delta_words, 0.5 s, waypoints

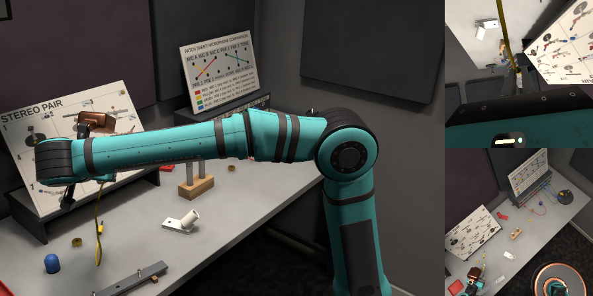R -281 524 918, 17 57 81, -98 0 21, 12. Base. Camera 790, 0 45 90, 100 0 0

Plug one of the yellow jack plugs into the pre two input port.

R right 30 up 147 away 22 tipnear 3 close 12 B500500500
